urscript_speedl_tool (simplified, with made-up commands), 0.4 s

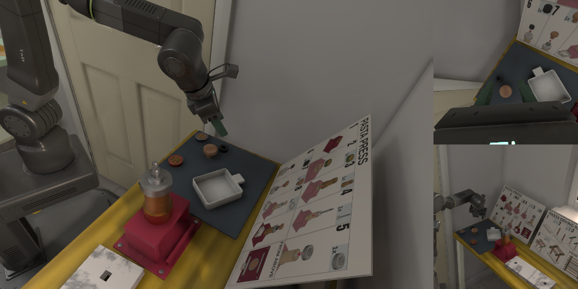R 51 369 544, 48 85 21, 17 15 -97, 53. Base. Camera 515, 7 63 77, 99 -11 0

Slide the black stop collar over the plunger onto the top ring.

speedl(in_tool([-0.007, -0.079, 0.147, 0.14, 0.22, -0.65]), a=5)
rq_move(132)
set_base([0.000, 0.000, 0.000])
